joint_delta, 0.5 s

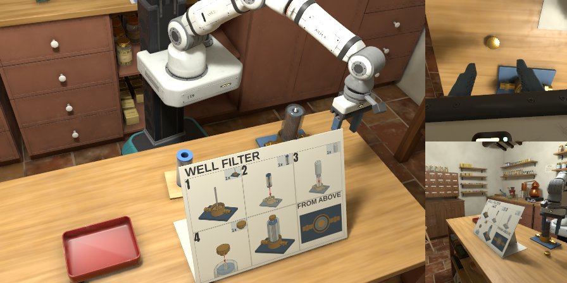R joints -13 42 62 -1 74 -165, 720 146 147, 4 -1 -100, -4 -100 1, 62. Torso joints 383. Camera 1261 -674 956, -59 40 -70, 51 86 6

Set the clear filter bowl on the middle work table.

R494254829412260626526
